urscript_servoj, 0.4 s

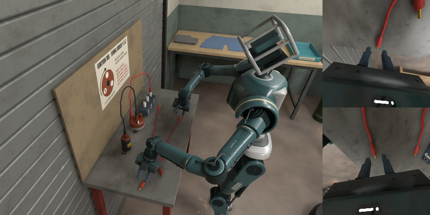R joints 70 28 -91 102 -120 100 -10, 436 -143 63, 12 -32 -94, 99 -8 15, 32. L joints 56 59 -66 88 -127 80 -73, 518 427 64, 20 27 -94, -96 22 -14, 32. Torso joints 476. Base. Camera 274 1080 1012, 19 -78 -60, -97 -25 2
servoj([1.2303, 0.4946, -1.5854, 1.7805, -2.1031, 1.7504, -0.1686]) # right
rq_move(180) # right
servoj([0.9741, 1.0261, -1.1494, 1.5320, -2.2083, 1.4044, -1.2679]) # left
rq_move(180) # left
set_torso([0.476])
set_base([0.000, 0.000, 0.0000])

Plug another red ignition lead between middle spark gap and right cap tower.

servoj([1.2076, 0.4896, -1.5968, 1.7553, -2.1200, 1.7290, -0.1591]) # right
servoj([0.9540, 1.0100, -1.1594, 1.5043, -2.2248, 1.3729, -1.2640]) # left
